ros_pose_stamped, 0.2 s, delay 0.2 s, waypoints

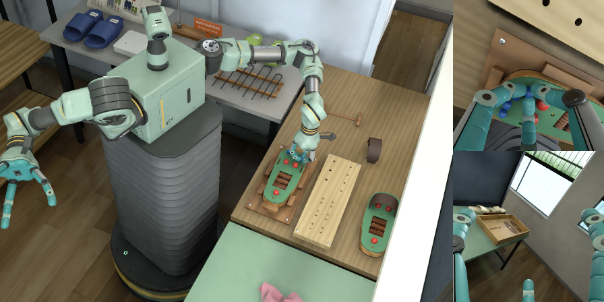R 206 -621 1342, 77 -63 -7, -64 -77 -1, 142, tips 0 -82 147, 71 41 147, -71 41 147. L 437 305 887, -1 0 -100, 95 -33 -1, 9, tips 0 12 146, 10 -6 146, -11 -6 146. Base. Camera 964 -829 2268, -41 52 -75, 76 65 4
right_pose: {position: {x: 0.2063, y: -0.6213, z: 1.3416}, orientation: {x: 0.688, y: -0.249, z: 0.642, w: 0.228}}
right_gripper: {position: 0.1421}
right_thumb: {thumb_x: 0.0000, thumb_y: -0.0818, thumb_z: 0.1467}
right_index: {index_x: 0.0707, index_y: 0.0408, index_z: 0.1467}
right_middle: {middle_x: -0.0707, middle_y: 0.0408, middle_z: 0.1467}
left_pose: {position: {x: 0.4369, y: 0.3052, z: 0.8870}, orientation: {x: -0.814, y: -0.581, z: 0.001, w: 0.003}}
left_gripper: {position: 0.0086}
left_thumb: {thumb_x: 0.0000, thumb_y: 0.0122, thumb_z: 0.1461}
left_index: {index_x: 0.0104, index_y: -0.0059, index_z: 0.1463}
left_middle: {middle_x: -0.0111, middle_y: -0.0061, middle_z: 0.1461}
base: {forward: 0.0000, left: 0.0000, turn_left: 0.000}

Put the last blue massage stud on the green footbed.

right_pose: {position: {x: 0.2060, y: -0.6214, z: 1.3416}, orientation: {x: 0.688, y: -0.249, z: 0.642, w: 0.228}}
left_pose: {position: {x: 0.4370, y: 0.3057, z: 0.8795}, orientation: {x: -0.814, y: -0.581, z: -0.002, w: -0.001}}
left_gripper: {position: 0.0000}
left_thumb: {thumb_x: 0.0000, thumb_y: 0.0092, thumb_z: 0.1451}
left_index: {index_x: 0.0064, index_y: -0.0039, index_z: 0.1443}
left_middle: {middle_x: -0.0081, middle_y: -0.0051, middle_z: 0.1451}
base: {forward: 0.0003, left: 0.0002, turn_left: -0.001}
